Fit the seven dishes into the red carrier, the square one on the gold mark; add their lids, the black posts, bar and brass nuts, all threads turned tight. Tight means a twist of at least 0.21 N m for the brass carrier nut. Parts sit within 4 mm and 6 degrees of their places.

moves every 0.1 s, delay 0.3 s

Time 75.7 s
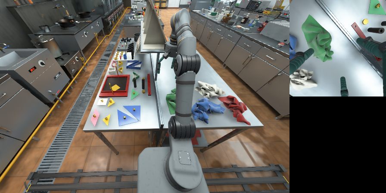C549 R542602395500600501400500497128e542556343

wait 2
R500501500e501493496
Re501486492
Re501481491
R500500500e501478491
Re501476491
Re501475492
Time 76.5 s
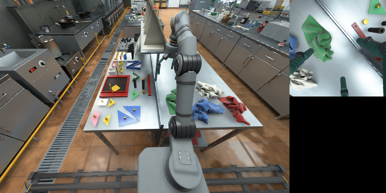C549 R542604395500600501400500497128e542555341

R500499500e501476493
Re501478494
Re501481496
Re501485497
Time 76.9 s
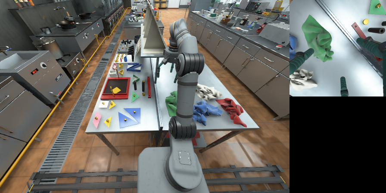C549 R542612395500600501400500497128e543553338

R500499500
Re500494498
R500499500
hold
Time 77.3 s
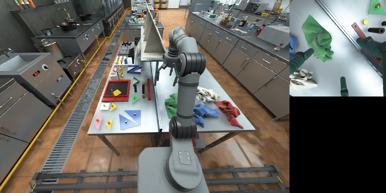C549 R542619395500600501400500497128e543552336

hold
hold
hold
B500505500
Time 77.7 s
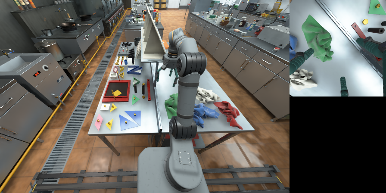C549 R542620395500600501400500497128e543552336

B500514500
B500524499
B500534499
B500543499
B500550500
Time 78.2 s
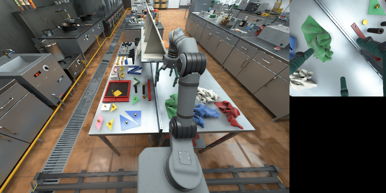C549 R542620395500600501400500497128e542552336

B501557499
B501562499
B500566499
B499568499
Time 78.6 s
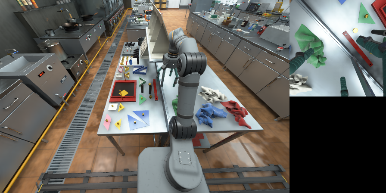C549 R542620395500600501400500497128e543552336

B500569499
B501568499
B500566499
B499562499
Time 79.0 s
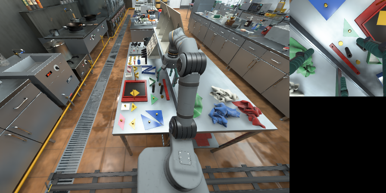C549 R542620395500600501400500497128e543552336

B500558499
B500552499
B500544499
B500535499
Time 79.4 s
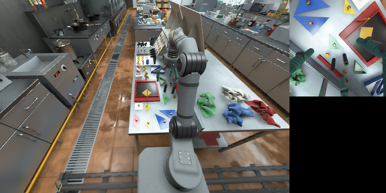C549 R542620395500600501400500497128e543552336

B499526499
B500516500
hold
hold
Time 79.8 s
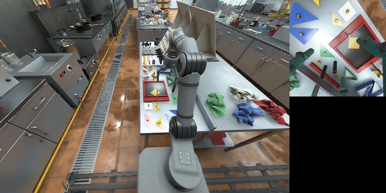C549 R542620395500600501400500497128e544552336

hold
hold
hold
hold
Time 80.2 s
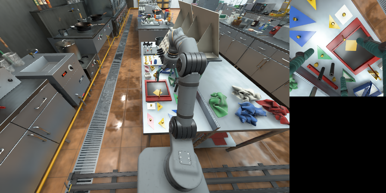C549 R542620395500600501400500497128e543552336

hold
R494505484500502500460
R485512469500504500460
R470518459500507500460
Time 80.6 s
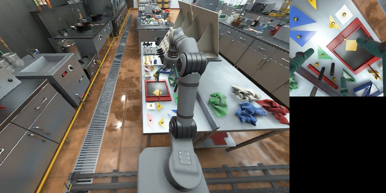C549 R542620395500600501400500497128e543552336

R459524458499511500460
R451533467499513500460
R450540479499512500460
R461550490499510500460
